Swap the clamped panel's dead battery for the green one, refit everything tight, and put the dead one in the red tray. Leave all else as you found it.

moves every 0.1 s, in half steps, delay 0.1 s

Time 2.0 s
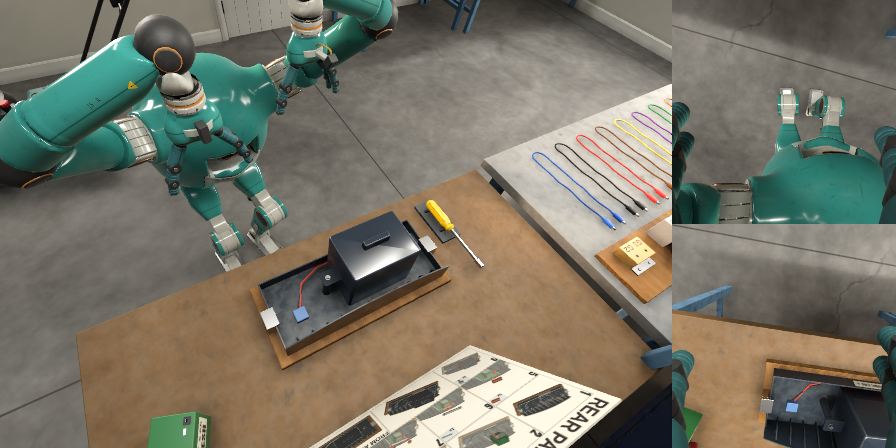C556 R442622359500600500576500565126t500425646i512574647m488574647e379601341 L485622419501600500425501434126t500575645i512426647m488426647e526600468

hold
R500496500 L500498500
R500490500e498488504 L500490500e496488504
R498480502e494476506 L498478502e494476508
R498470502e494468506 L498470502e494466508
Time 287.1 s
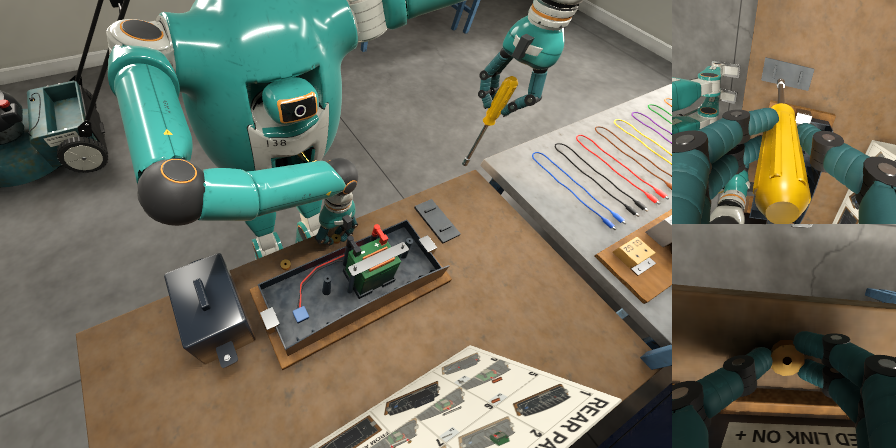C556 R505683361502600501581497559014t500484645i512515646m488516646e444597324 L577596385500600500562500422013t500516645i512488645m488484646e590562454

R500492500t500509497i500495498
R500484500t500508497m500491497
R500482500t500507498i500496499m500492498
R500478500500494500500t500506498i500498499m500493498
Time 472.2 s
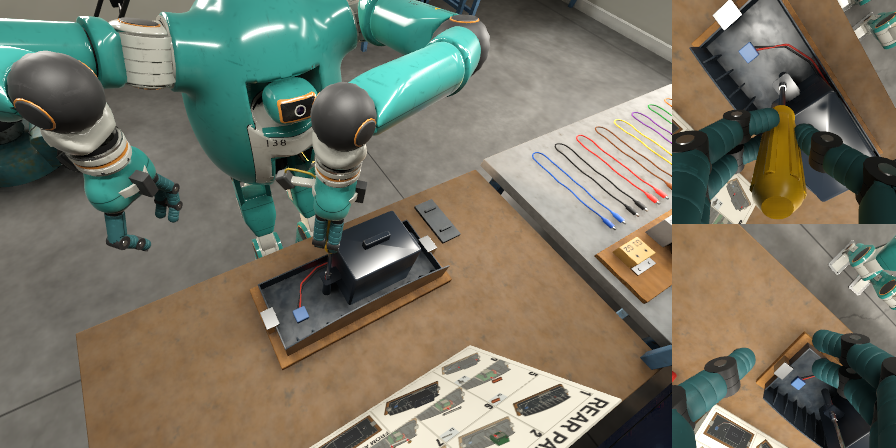C556 R432613320500600500530500595040t500471645i512528647m488528646e361563343 L500620326499600499515501599012t500515644i512489644m488483646e547572383

L500482500500476500500t500478489i500514494m500524490
L498460504500470500500
L488430514502466500500t500480491i500511496m500522491
L487412526502464500500t500486494i500507497m500518493
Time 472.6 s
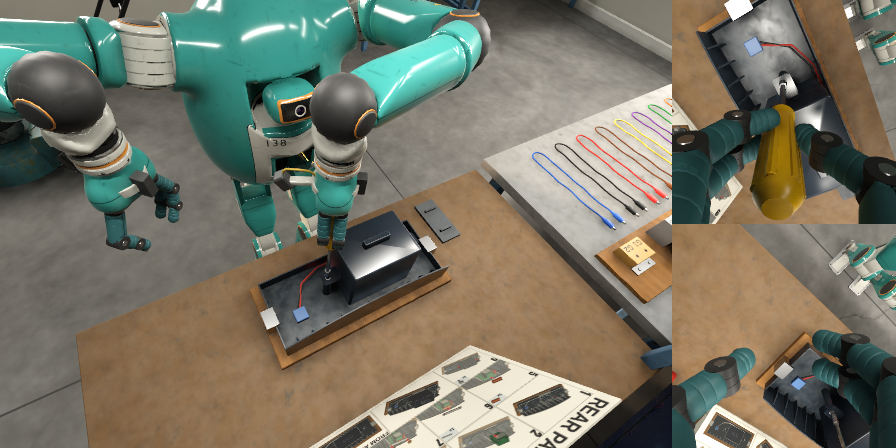C556 R432613320500600500530500595040t500471645i512528647m488528646e361563343 L499614327499600499496501600012t500515644i512489644m488483646e546567384

L511416540500466500500t500483493i500509497m500520492
L545436549502466500500t500481491i500511495m500521491
L575464550502464502500t500479489i500512494m500523490
L591488548500464502500t500480490i500511495m500522491e579490556
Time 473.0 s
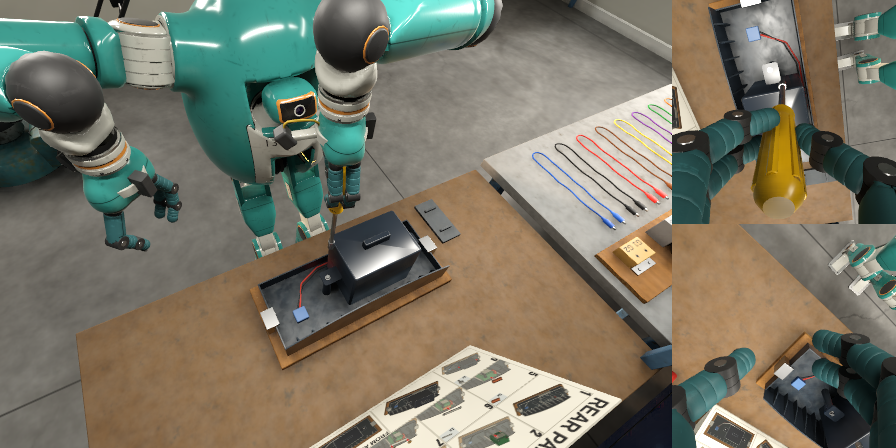C556 R432613320500600500530500595040t500471645i512528647m488528646e361563343 L504598336500600499470501595012t500515644i512489645m488483646e554559392

L599500548502466500500e579496562
L599500548502466500500e573500564
L597504546502466500500e569506567
L599504544500466500500e561506569
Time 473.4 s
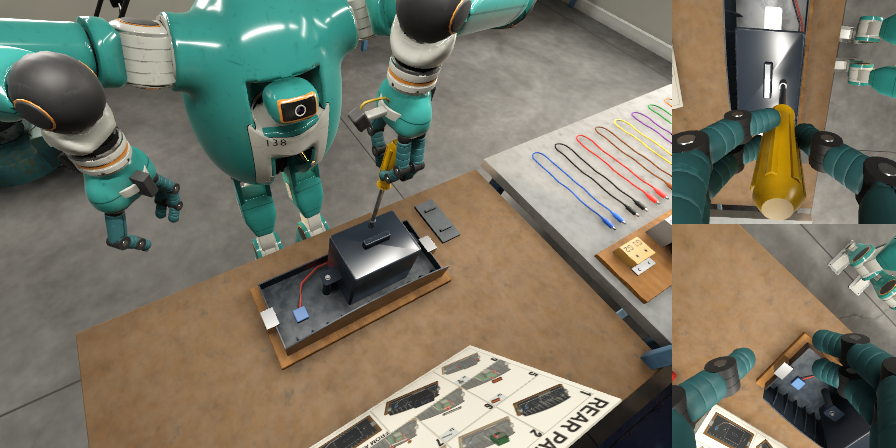C556 R432613320500600500530500595040t500471645i512528647m488528646e361563343 L526598346499600499445500584012t500515644i512489644m488483646e571559406

L601510536496466498500e557510571
L601516528490464496500e549510571
L596530516482464492500
L590534504472466489500
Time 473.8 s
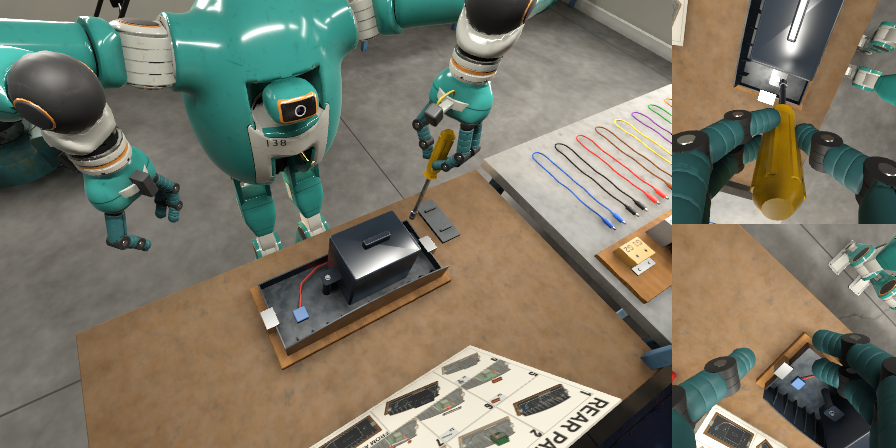C556 R432613320500600500530500595040t500471645i512528647m488528646e361563343 L548601354502600493425506566012t500515644i512489644m488483646e583562423

L590542496466470489500
L590544492464474491500
L590546492462478495500
L586546492462480497500
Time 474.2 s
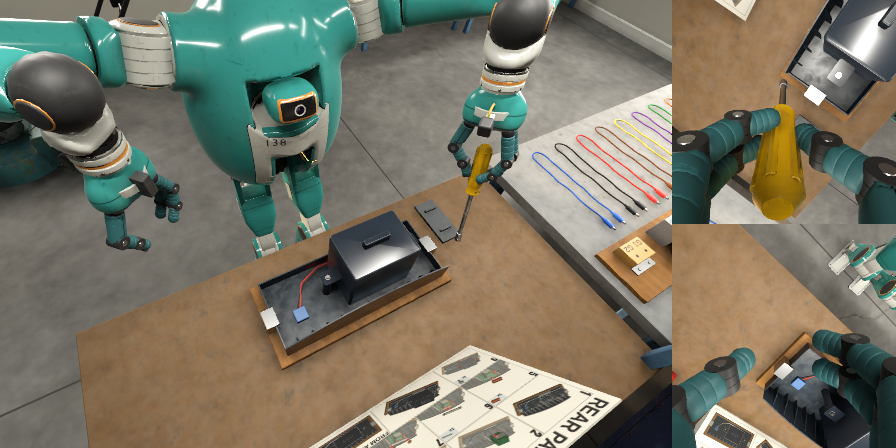C556 R432613320500600500530500595040t500471645i512528647m488528646e361563343 L568611352513594469414526544012t500515644i512489644m488483646e591569439

L580548496460482501500
L570552501458484503500
L560554507458486507500
L550558511458488509500
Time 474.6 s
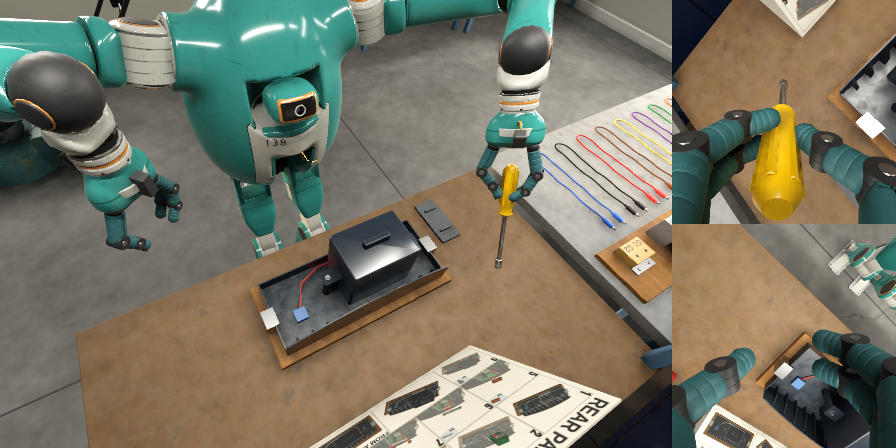C556 R432613320500600500530500595040t500471645i512528647m488528646e361563343 L585621351518581445409535522012t500515644i512489644m488482646e594576457

L536560515458488511500
L522558520460488513500
L510538514476492511500
L502512506492498504500t500483492i500508497m500521491
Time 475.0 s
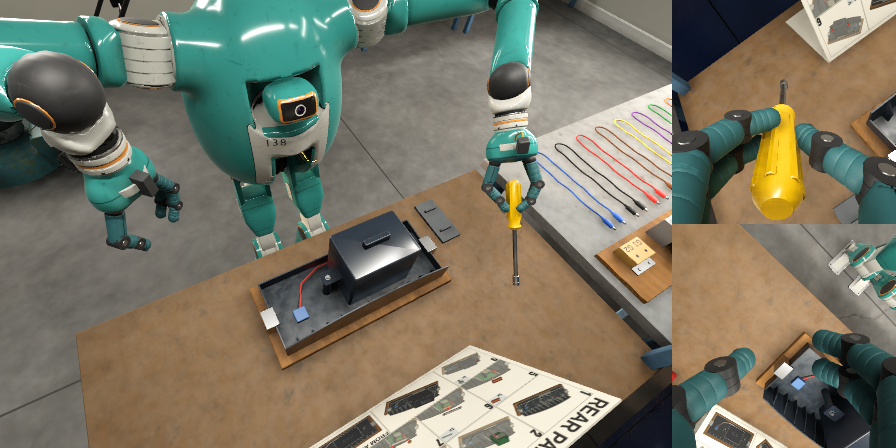C556 R432613320500600500530500595040t500471645i512528647m488528646e361563343 L592634354517564425405531504012t500515644i512489644m488482646e594580469

Lt500488495i500504499m500517493e498490498
hold
Li500505498
Lt500487495
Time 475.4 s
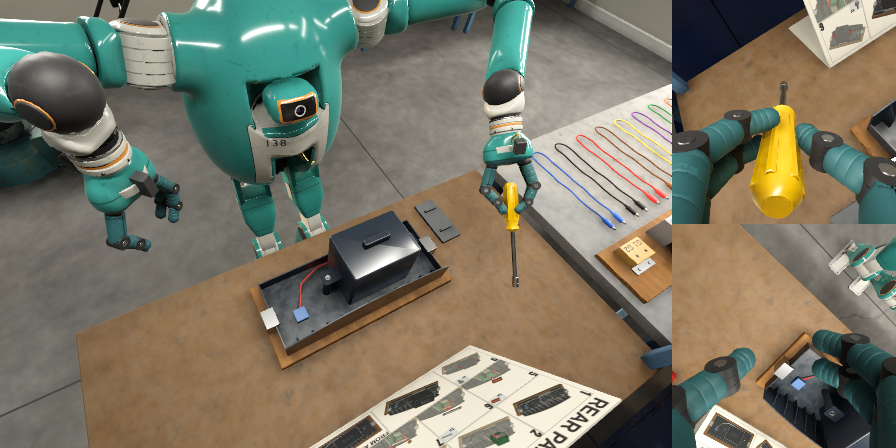C556 R432613320500600500530500595040t500471645i512528647m488528646e361563343 L592634354517563424405530503013t500515644i512489645m488482646e594579469

L500500500
Le502514502
Le504528508
Le504532508
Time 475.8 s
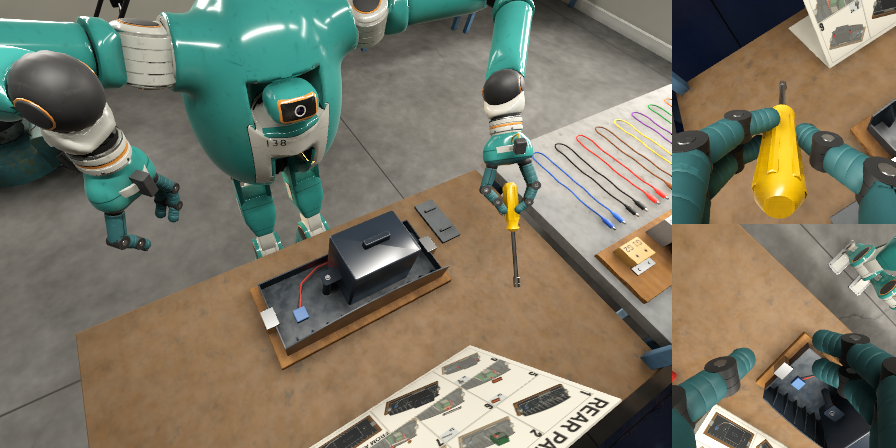C556 R432613320500600500530500595040t500471645i512528647m488528646e361563343 L592634354517563424405530504013t500515645i512489645m488483646e594582470

Lt500488495i500504499m500516494e504530508
Le502528502
Le502534504
L500496500498500500500e502538508
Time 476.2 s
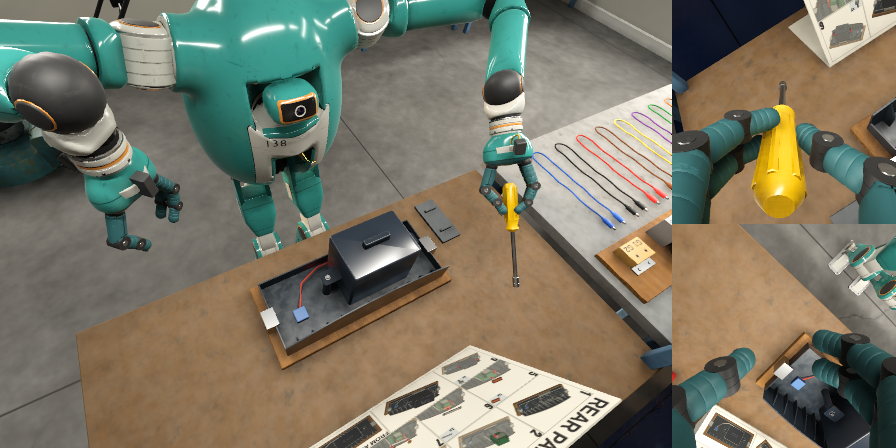C556 R432613320500600500530500595040t500471645i512528647m488528646e361563343 L592634354517563424405530504013t500516645i512489645m488483646e595588471

Le502546502
Li500503498m500515494e500548500
Lt500489495e498552500
L500504500e498560498
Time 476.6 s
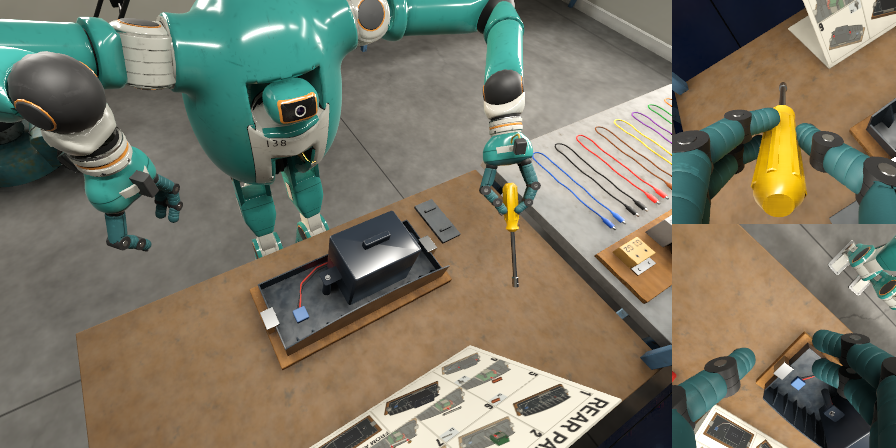C556 R432613320500600500530500595040t500471645i512528647m488528646e361563343 L592633354517563424405530504013t500516645i512489645m488482646e595599472

L500504500500498500500e496566494
Lt500487494i500505498m500517493e492570492
Lt500485494i500506498m500518493e490574488
Le486578482
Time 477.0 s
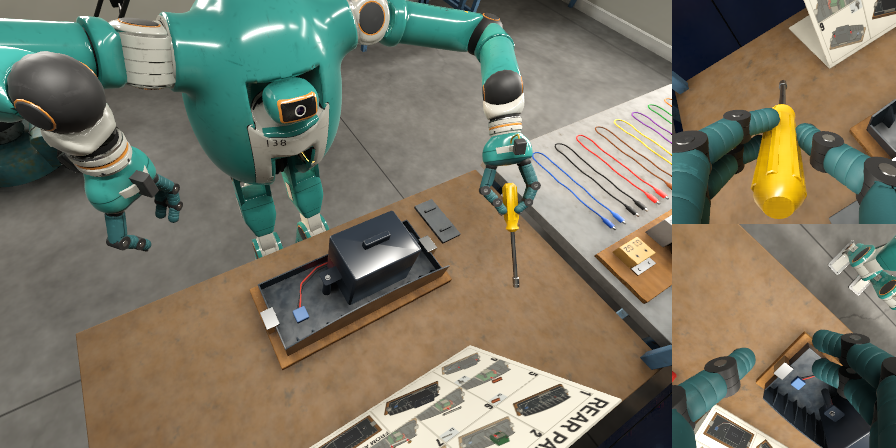C556 R432613320500600500530500595040t500471645i512528647m488528646e361563343 L592634354517563424405530503013t500515644i512489645m488483646e593614470

Le480582476
Le475578473
Le471578469
Le467576463
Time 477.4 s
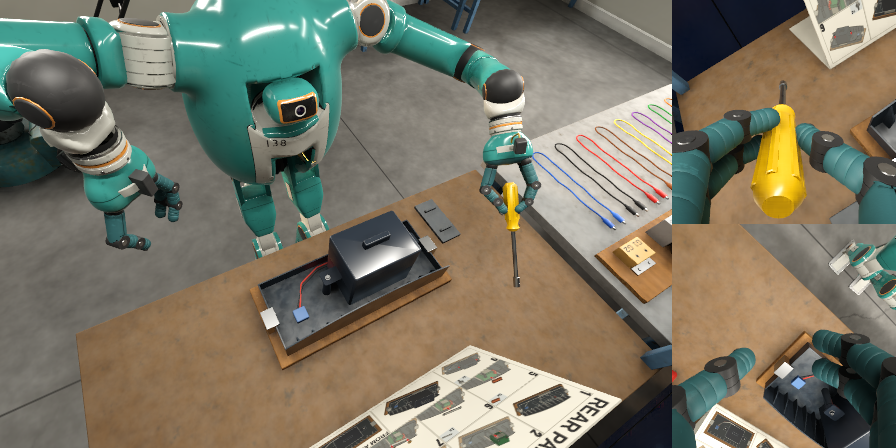C556 R432613320500600500530500595040t500471645i512528647m488528646e361563342 L592634354517563424405530503013t500515644i512489645m488483646e588632464

L500498498500500500500e463570457
Lt500487494i500505498m500517493e459566453
Le467548463
L498502500t500484493i500507498m500519492
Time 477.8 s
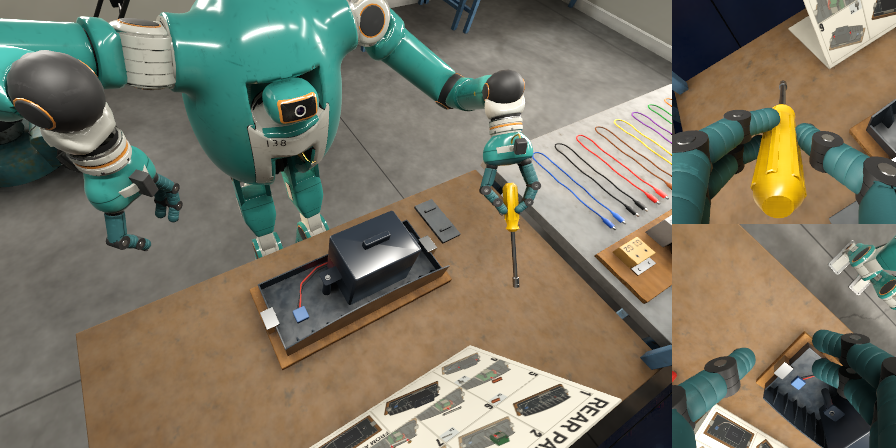C556 R432613320500600500530500595040t500471645i512528647m488528646e361563343 L592634354517563424405530503013t500515644i512489645m488483646e580645456

Lt500487495i500504499m500517493
L500500500
hold
hold
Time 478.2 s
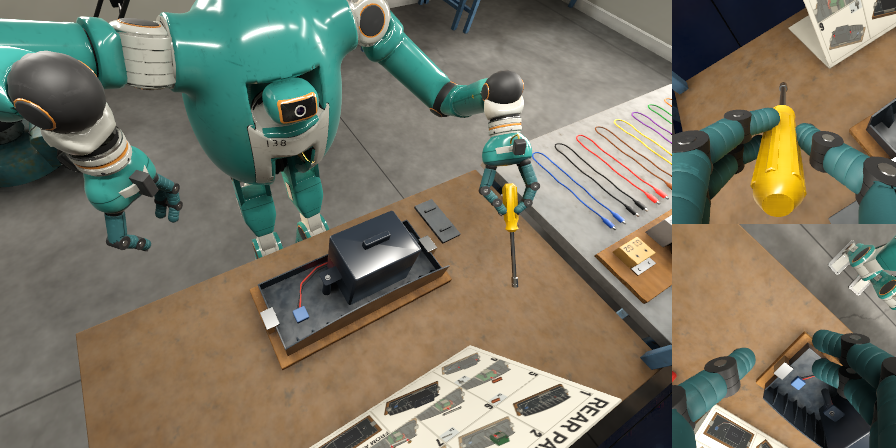C556 R432613320500600500530500595040t500471645i512528647m488528646e361563343 L592634354517563424405530503013t500516645i512489645m488483646e580646455

L492518514490492506500
L483544536474482515500t500488495i500503499m500516494e435572561
L477564546462478519500e396598582
L475570547458478521500t500487494i500505498m500517493e370596587
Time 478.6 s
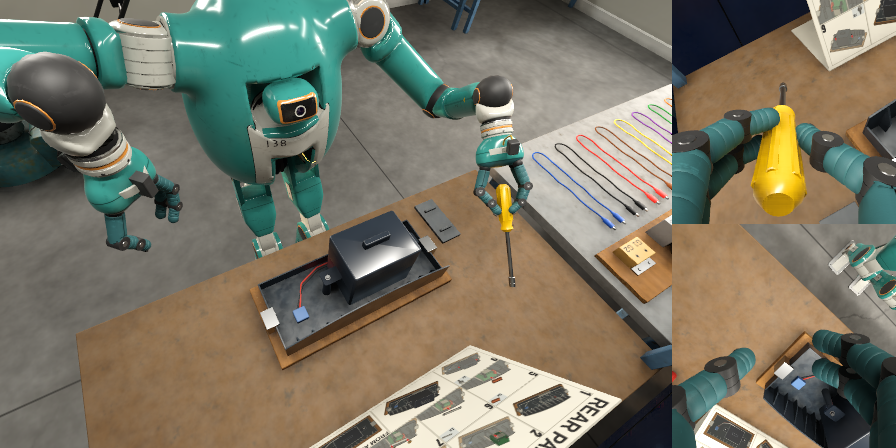C556 R432613320500600500530500595040t500471645i512528647m488528646e361563343 L590640358520554418403523492013t500516645i512489645m488483646e567659466

L469576547456476521500t500485493i500506497m500518492e344586583
L463578547454472519500t500484493i500507497m500519492e320570576
L457578547458472509500t500486494i500505498m500517493e315544568
L455576547462476497500t500488495i500503499m500516494e323518562
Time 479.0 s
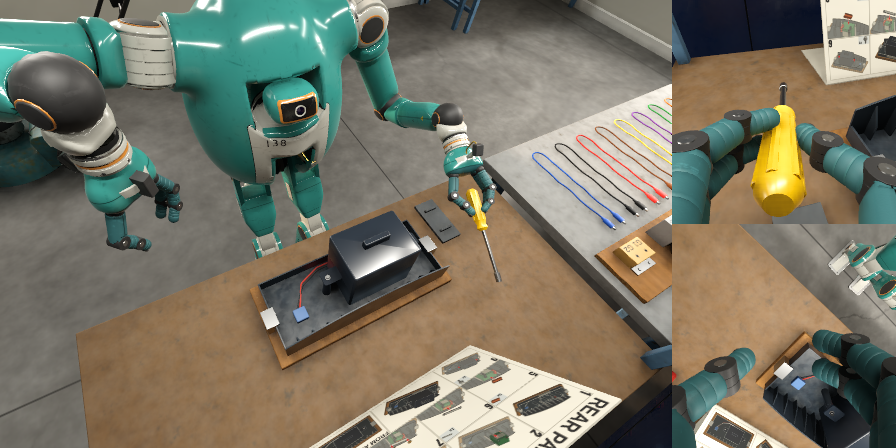C556 R432613320500600500530500595040t500471645i512528647m488528646e361563343 L584654367527532409404504472012t500515644i512489645m488483646e540672480

L459570543468480489500e351500545
L465558537474480487500e387490532
L475544529482484490500e435486525
L482530520486488494500e472488521
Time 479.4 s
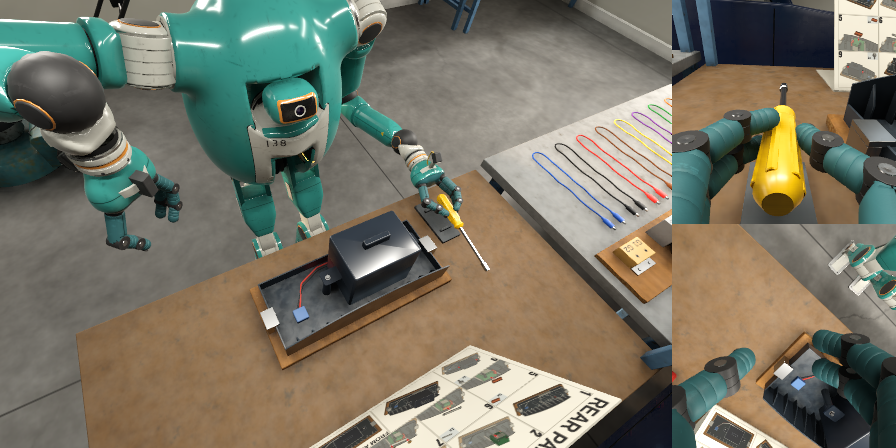C556 R432613320500600500530500595040t500471645i512528647m488528646e361563343 L575670377545506411411500455013t500515644i512489645m488483646e505672491

L490518510492494496500e490494512
hold
hold
L500498500
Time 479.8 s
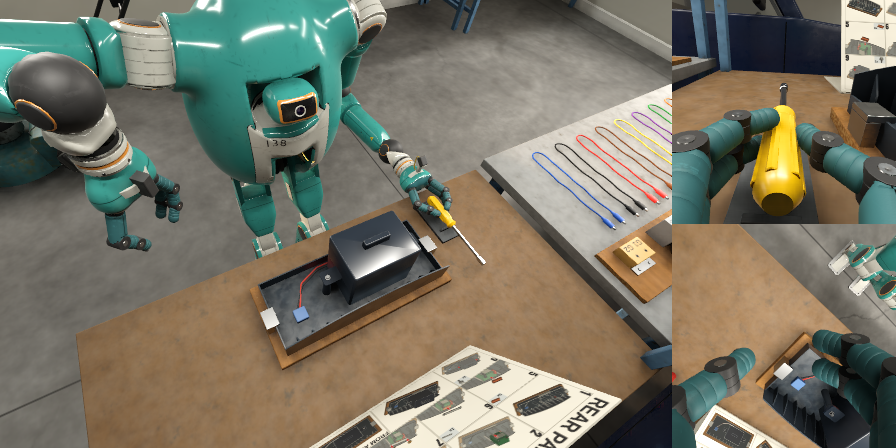C556 R432613320500600500530500595040t500471645i512528647m488528646e361563343 L573673379548500412412500452013t500515644i512489645m488483646e504671493

hold
L502510502
L502524502
L502526500
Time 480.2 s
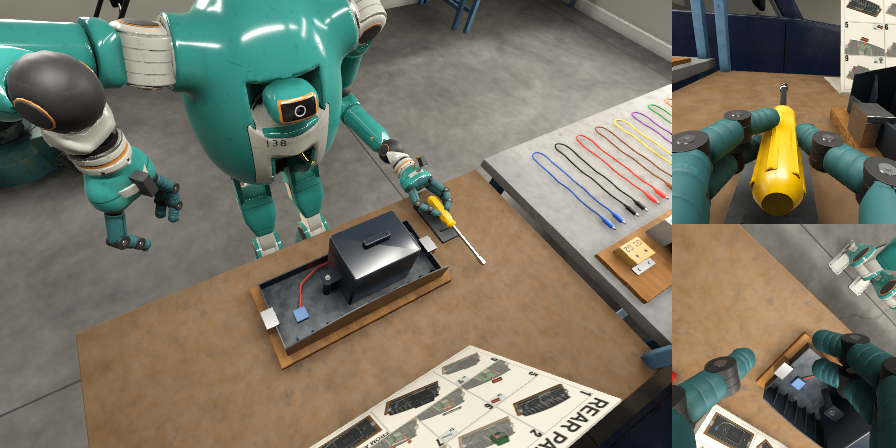C556 R432613320500600500530500595040t500471645i512528647m488528646e361563343 L573675379548501412412500452013t500515644i512489645m488483646e506671494

L500518500t500489496m500515494
L500510500t500495499i500502500m500507498
Lt500501500i500499500m500499500
Lt500501500i500498500m500498500
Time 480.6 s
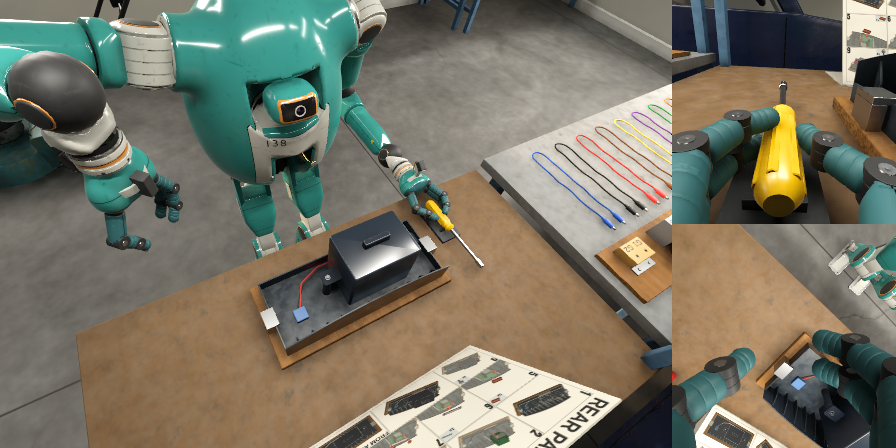C556 R432613320500600500530500595040t500471645i512528647m488528646e361563343 L573678379548500412412500452013t500516645i512489645m488483646e508671495

L500502500500500500500t500503500i500497500m500497500
Lt500503500i500496500m500496500
Lt500510500i500487501m500490500
Lt500513500i500481500m500489500
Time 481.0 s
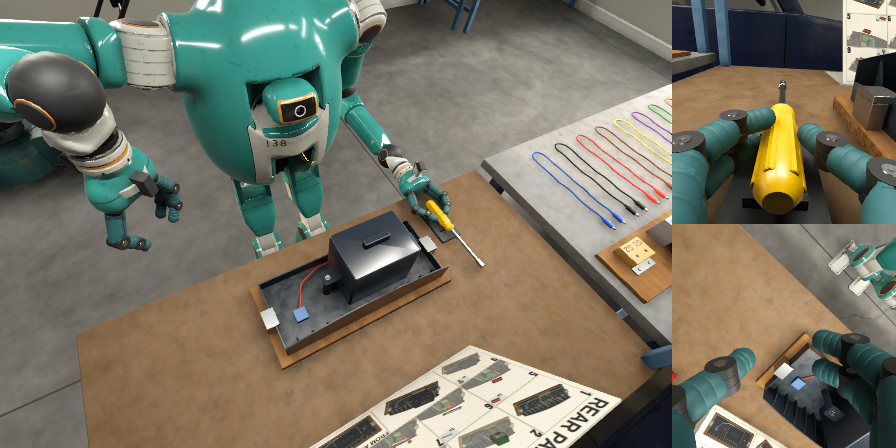C556 R432613320500600500530500595040t500471645i512528647m488528646e361563342 L573678379548500412412500452021t500520645i512485645m488478646e508671495

Li500485501m500492500
Li500492500
hold
hold
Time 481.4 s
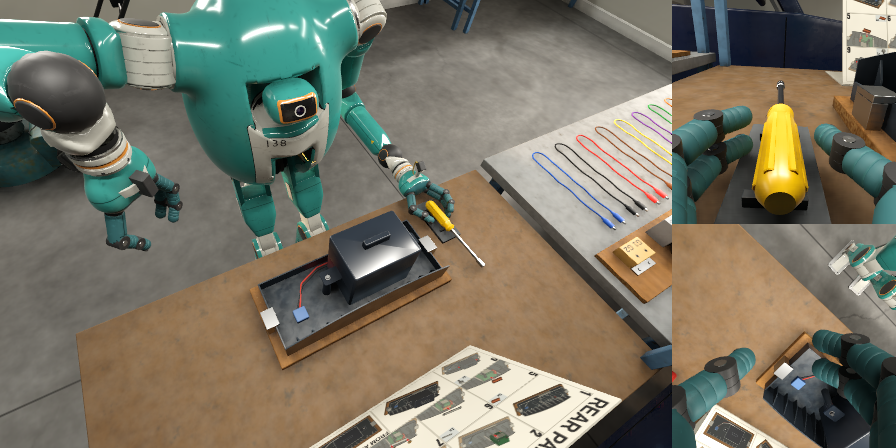C556 R432613320500600500530500595040t500471645i512528647m488528646e361563343 L573678379548500412412500452045t500531645i512469646m488469647e508671495

L500478500
L500456500
L502450500
L506448498
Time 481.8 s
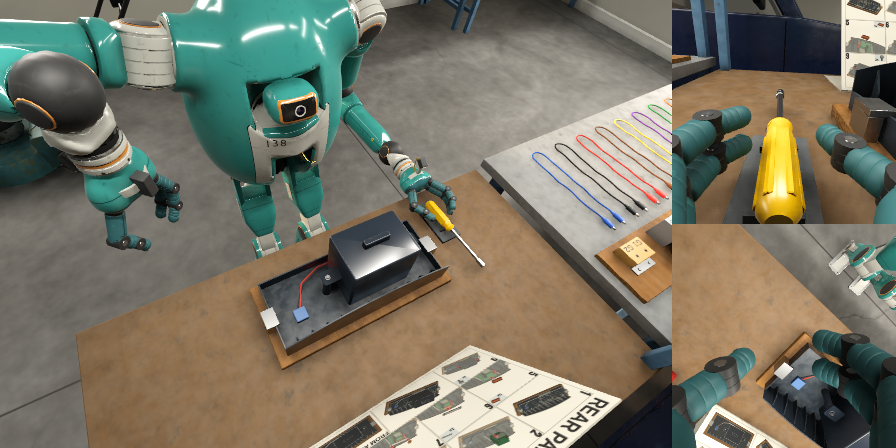C556 R432613320500600500530500595040t500471645i512528647m488528646e361563343 L573672379548500412412500452046t500532645i512469646m488469647e503671493

L514440498
L522432498
L526430495
L526436495
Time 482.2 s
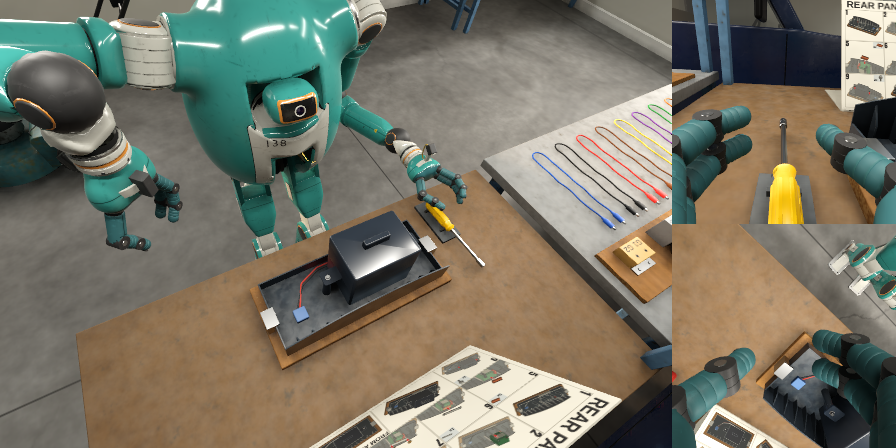C556 R432613320500600500530500595040t500471645i512528647m488528646e361563343 L577659379548500412412500452046t500532645i512469646m488469647e501674485

L516460498
L506486500
hold
hold
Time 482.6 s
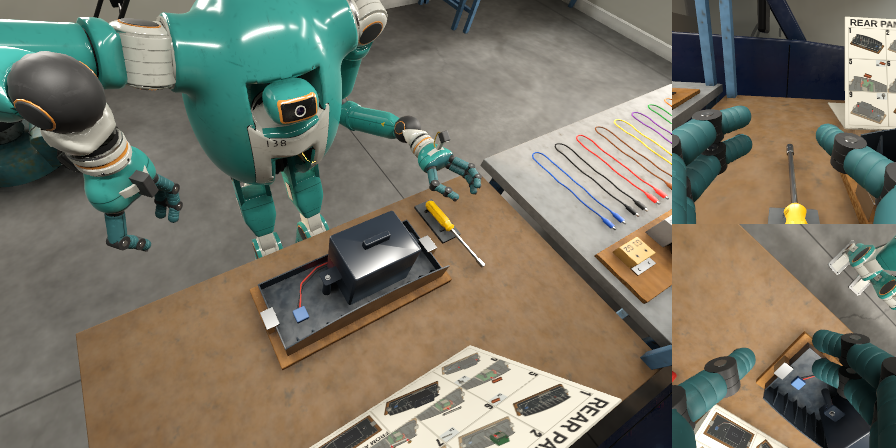C556 R432613320500600500530500595040t500471645i512528647m488528646e361563343 L580652378548500412412500452046t500532645i512469646m488469647e502675481

hold
hold
hold
hold
